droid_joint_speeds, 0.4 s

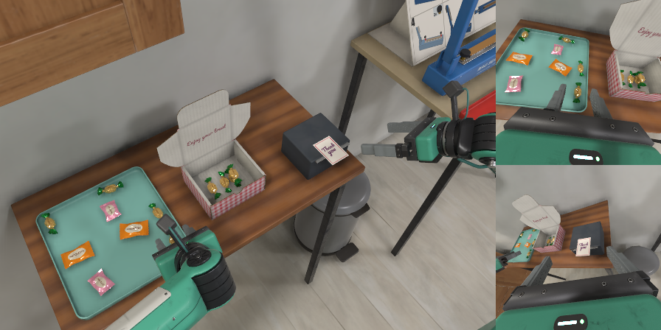R joints 43 56 -6 138 -112 88 49, 508 -280 980, 78 34 -53, 22 -93 -28, 110. L joints 115 46 -111 128 -130 71 90, 600 168 881, 77 -3 -64, -4 -100 0, 49. Torso joints 411. Base. Camera 206 261 1651, 48 -33 -81, -56 -83 0

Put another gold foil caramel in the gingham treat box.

[0.00, 0.00, 0.00, 0.00, 0.00, 0.00, 0.00, 0.00, -0.08, -0.04, -0.07, -0.05, -0.15, -0.05, 0.07, 0.76, 0.000, 0.000, 0.000, 0.000]
